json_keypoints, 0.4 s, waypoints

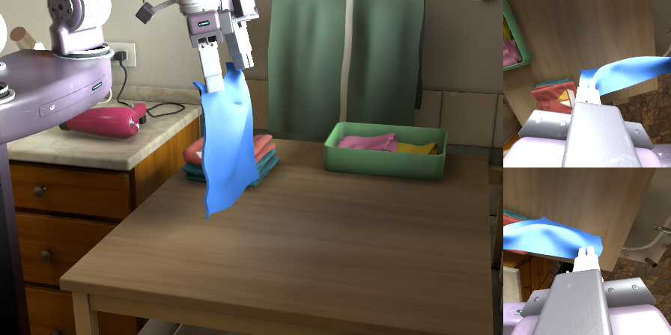R 457 -98 1096, 15 6 -99, 40 -92 1, 4. L 454 78 1096, 29 -14 -95, -43 -90 0, 2. Base. Camera 850 -1221 1383, -26 90 -34, 96 28 -1
{"right": {"points": [439.5, -104.7, 1214.8, 452.6, -86.8, 1096.3, 462.1, -108.5, 1096.4]}, "left": {"points": [419.0, 95.3, 1209.1, 449.3, 68.1, 1095.7, 459.0, 88.2, 1095.7]}, "base": [0.0, 0.0, 0.000]}

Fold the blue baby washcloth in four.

{"right": {"points": [434.2, -101.2, 1219.8, 446.2, -85.2, 1101.0, 454.9, -104.7, 1101.2]}, "left": {"points": [414.4, 97.3, 1214.9, 443.6, 72.1, 1100.9, 452.3, 90.0, 1100.9]}}
